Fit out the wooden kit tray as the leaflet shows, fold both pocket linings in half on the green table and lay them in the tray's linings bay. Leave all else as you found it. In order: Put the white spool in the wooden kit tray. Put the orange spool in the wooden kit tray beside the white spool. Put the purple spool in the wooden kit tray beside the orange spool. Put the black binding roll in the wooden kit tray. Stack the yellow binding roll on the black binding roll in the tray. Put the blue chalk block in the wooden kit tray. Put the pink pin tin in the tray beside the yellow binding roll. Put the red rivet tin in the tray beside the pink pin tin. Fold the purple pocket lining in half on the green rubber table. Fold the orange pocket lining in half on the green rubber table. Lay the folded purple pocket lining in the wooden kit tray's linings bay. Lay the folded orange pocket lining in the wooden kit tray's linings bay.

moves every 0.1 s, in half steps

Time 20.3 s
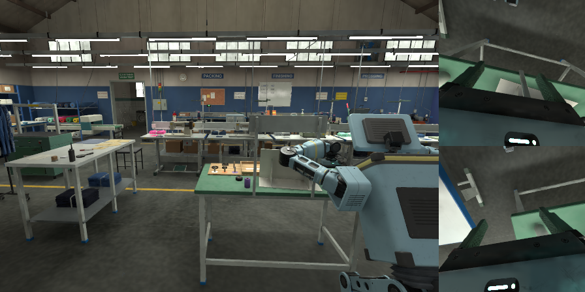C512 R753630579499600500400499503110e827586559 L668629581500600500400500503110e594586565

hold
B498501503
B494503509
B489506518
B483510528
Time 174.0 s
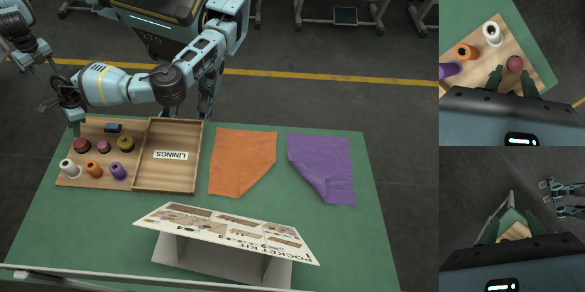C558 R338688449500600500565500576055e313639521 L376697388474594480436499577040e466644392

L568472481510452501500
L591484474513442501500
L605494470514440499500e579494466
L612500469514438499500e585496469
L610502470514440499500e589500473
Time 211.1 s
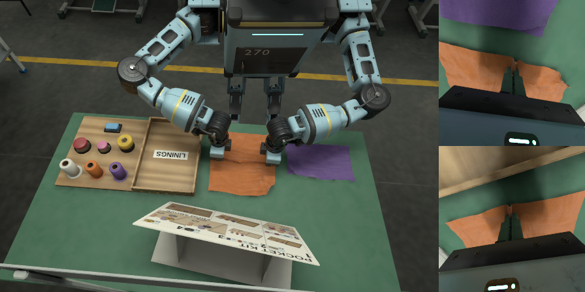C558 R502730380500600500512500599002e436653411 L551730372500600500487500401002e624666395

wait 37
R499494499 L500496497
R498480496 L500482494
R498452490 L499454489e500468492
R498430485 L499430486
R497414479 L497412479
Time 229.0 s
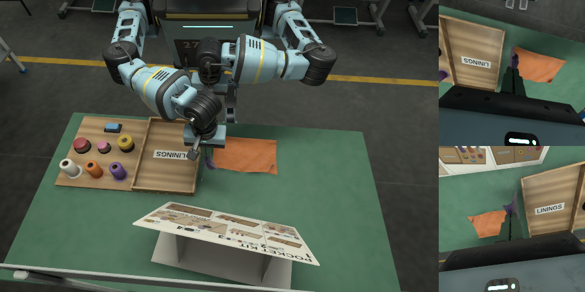C558 R490680354500600500400500509001e435633403 L495679402500600500600500491002e572635404

B494471499
B495473499
L504502501 B496475499
B496479500
B497483500
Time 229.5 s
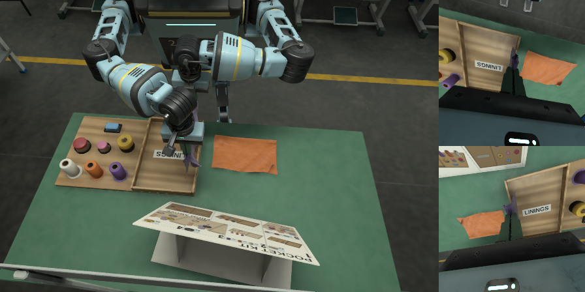C558 R476680356500600500400500509001e420633406 L481679405500600500600500491002e558635406

B497487500
B498491499
B499495500
hold
hold
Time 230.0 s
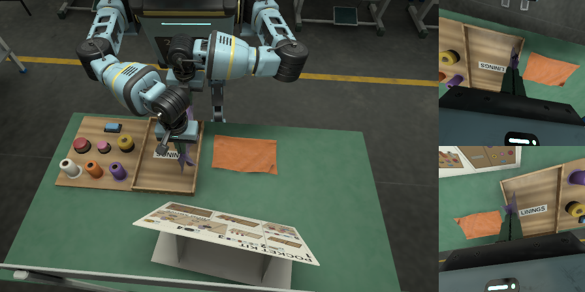C558 R473680357500600500400500509001e416633407 L478679405500600500600500491002e553635407

hold
hold
hold
R500500500 L500500500500500500500
hold
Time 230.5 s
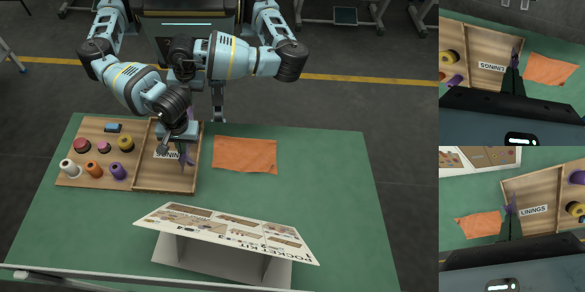C558 R473680357500600500400500509001e416633407 L478679405500600499600500491002e553635407

R501500499500500500500
hold
hold
hold
hold
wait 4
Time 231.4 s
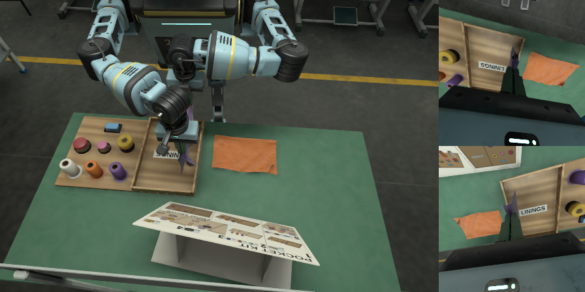C558 R473680357500600501400500509001e416633407 L478679405500600499600500491002e553635407

R500512497 L499512499
R497528495 L496528496
R491550492499498501500 L491550495501498501500
R483566492 L483566495
R467574495499498499500 L466574499
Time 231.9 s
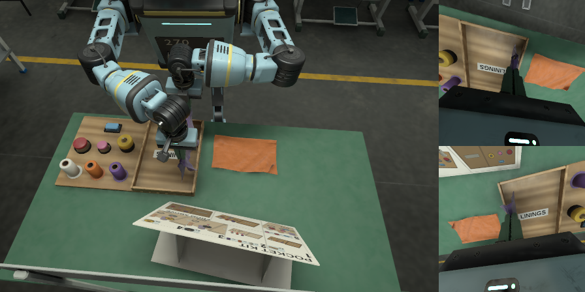C558 R471689356499600501400499508001e414638407 L475689404500600500600500492002e551640406

R452570500 L452570503500500500500
R438564503e438528500 L439564507
R432558504 L435558509
R432556504 L435558509
R434558502 L435558509e435528503
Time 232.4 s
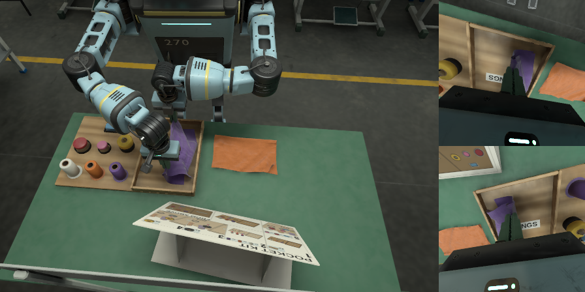C558 R457704357500600500400500507001e398647408 L461704405500600499600500492002e536649405

R439556502 L439558507e438526506
R442556502 L442556507
R445556502 L447556508
R450554501 L452554508
R462542501 L464544508
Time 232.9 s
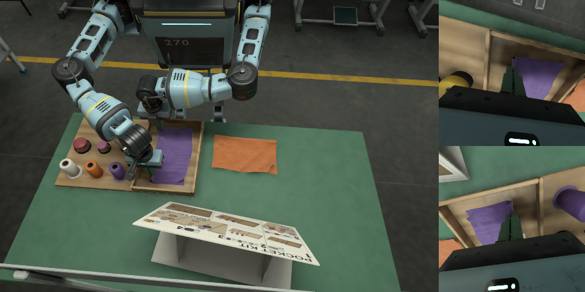C558 R440721359500600501400500507001e386654411 L444720406500600499600500493002e520657408

R474528499 L476530506
R489512498 L489514503
hold
hold
R500500500 L500500500500500500500
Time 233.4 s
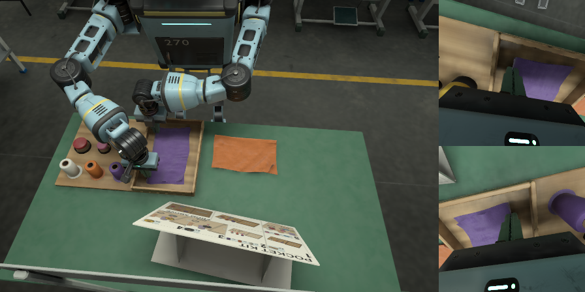C558 R437724359500600501400500507001e384656412 L441723406500600499600500493002e517659409

hold
R500500500500500500500
hold
hold
R500500500 L500500500500500500500
hold
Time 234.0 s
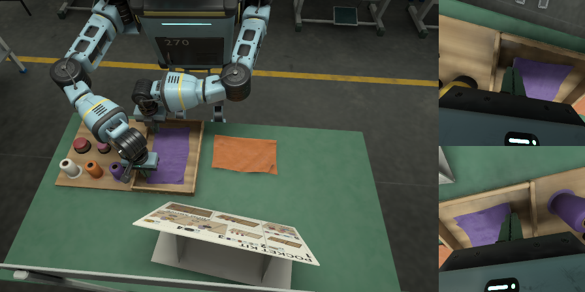C558 R437724359500600501400500507001e384656412 L441723406500600498600500493002e516659410

hold
hold
hold
R503500500500500500522 L503502500500500500522
hold
R501500501
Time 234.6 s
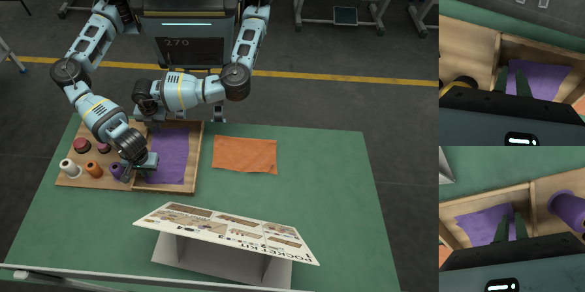C558 R437724359500600501400500507021e384656412 L440723406500600498600500493024e516659410

hold
R500502500500500500476 L501496501503502500500
L503486505
L510470504503500500500
L521452500
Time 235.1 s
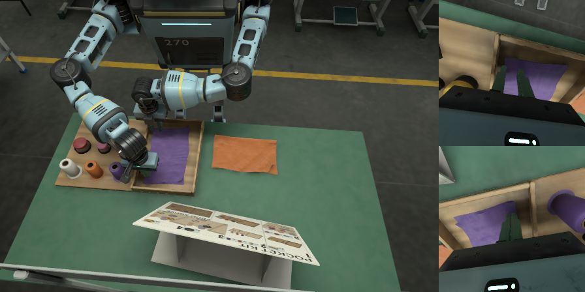C558 R437724359500600501400500507000e384656412 L442720407500600500600500492024e518658409

R501494501500500500524 L531446496500504500512
R504482498500502500500 L539456495500514500500
R508468500 L554472494500526500500
R517452508 L576480493501538499500e574480489
R522448514500502500512 L594488491501546499500e590482492
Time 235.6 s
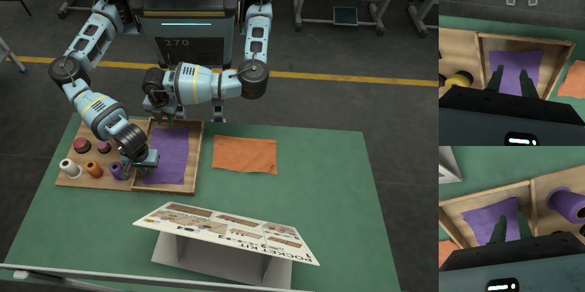C558 R439718359500600501400500508024e384653412 L455710406500600500597500474036e531652406

R523460516500506500500 L603494490500548500500e600488499
R529476518500518500500 L606500490500546500500
R541482526500534500500 L607500489501544499500
R554484535500548500500 L606500490500544497500
R569490546500556500500 L606500490499544499500
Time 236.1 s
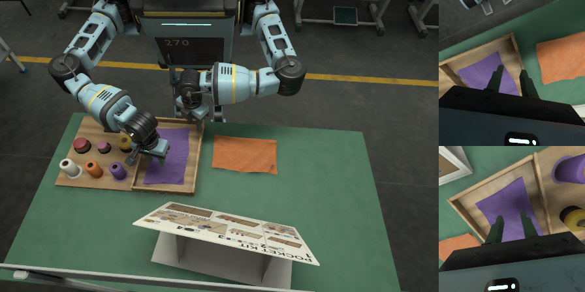C558 R449710366500600500405500531036e387650411 L483709403500600500577500436036e560650408

R581496554501562499500e539498489 L607500489500544500500e600488536
R588498558501562499500e549498487 L607500489501544499500e594486542
R588500558501562501500e556502489 L606500490501544499500e592490548
R588502560501562501500e560506490 L606502490501544499500e588494555
R588500558500562500500 L606500490499546499500e585490561
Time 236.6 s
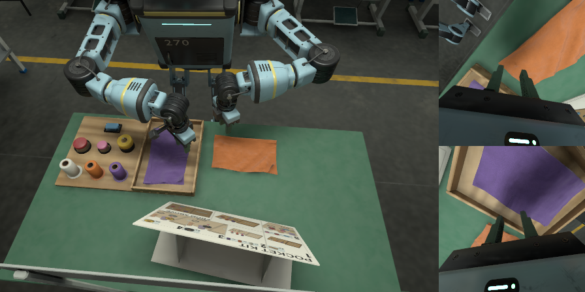C558 R472710381500600500437500578036e400651408 L512709400500600500545500411036e586648420

R590500559500562500500 L606500490499546499500
R588502560501562499500 L606500490501546499500
R588500558501560499500 L607500489501544499500
R585500555500558500500 L603500490499542499500
R579500552500554500500 L594500491499540499500
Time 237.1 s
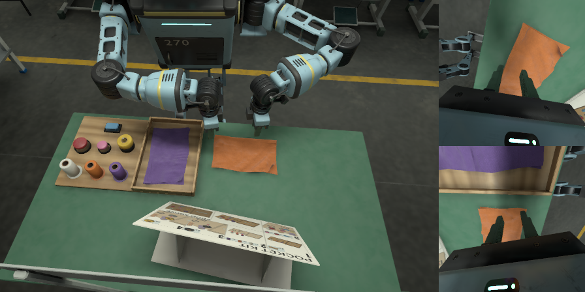C558 R495709396500600500489500599036e420653407 L541709398500600500505500400036e605646439

R565500545501546499500e559500510 L577500492501534499500
R543500527501532499500 L551500494501522499500
R522500514500518500500 L527500497500512500500
L511500499499506499500
R501500501
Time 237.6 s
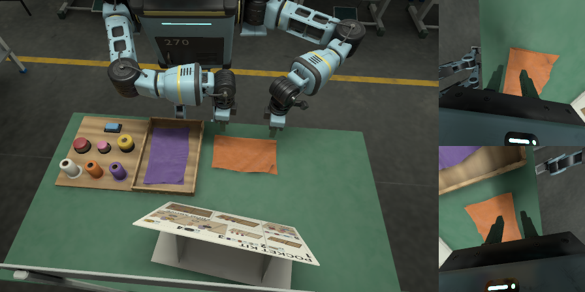C558 R506709403500600500515500599036e430653409 L553709396500600500486500401036e610646447

hold
hold
hold
R499510499 L500510500501498501500
R499524499500498500500 L500524500
R496542496500496500500 L500544503500496500500
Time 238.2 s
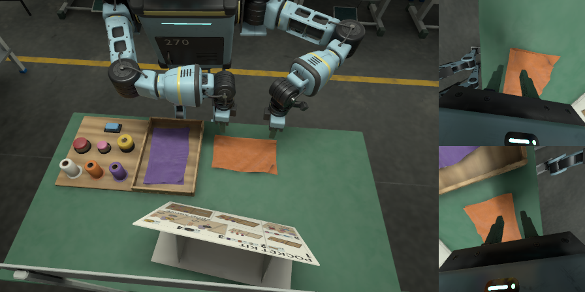C558 R506712403500600500514500599036e430655409 L553711396500600500486500401036e610647447

R496554496500494500500 L502556504500494500500
R497552497500494500500 L502554504e497514497
R497544497 L501544501500498500500e497508495
R499536499 L501536501500498500500
R499534499 L500532500
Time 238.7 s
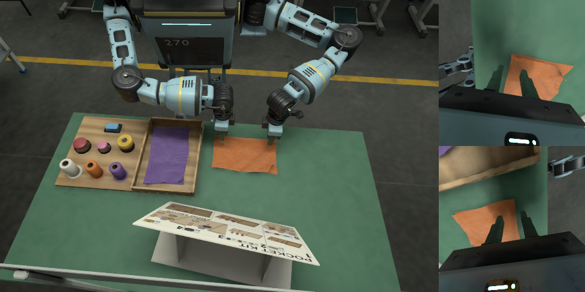C558 R505724402500600500510500599036e429662410 L554723397500600501490501401036e609650446

R501526499 L500526500
R500522500 L500522500
R500512500 L500512500
hold
hold
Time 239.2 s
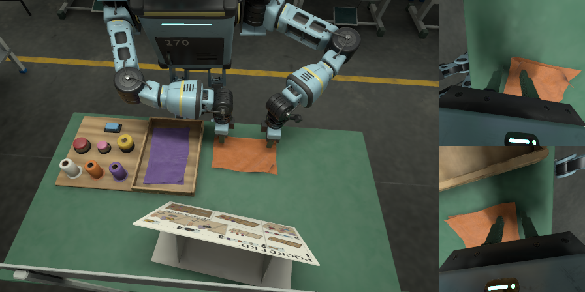C558 R505729402500600500510500599036e430664411 L554729397500600500490500400036e609652445

R500500500500500500464 L500500500500500500464
hold
hold
hold
hold
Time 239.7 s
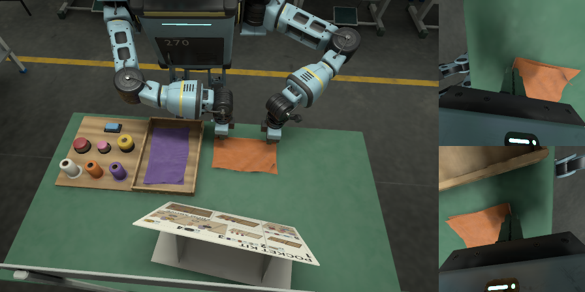C558 R505729402500600500510500599001e430664411 L554729397500600500490500400002e609652445

hold
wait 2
R495488490500494500500 L497488500500496500500
R492472479500488500500 L494474497500490500500
R487452461500482500500e490464491 L488452492500480500500
R483436447500474500500e488454489 L482436490500474500500
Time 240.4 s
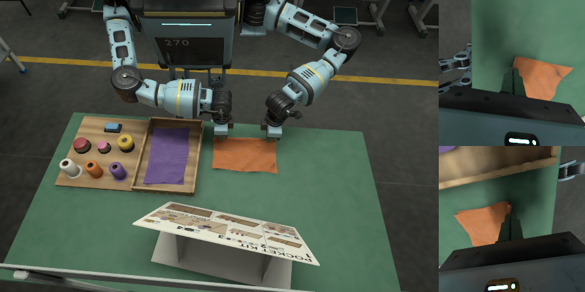C558 R503724398500600500502500600001e428660410 L552723396500600500498500400002e609651445

R483424439500470500500e490452491 L480426490500470500500
R481424437500468500500e491454492 L475424491500468500500
R477424436499466499500e491454492 L467424492500466500500
R473426438500466500500 L459426495500466500500
R469436445500468500500 L452436497500468500500
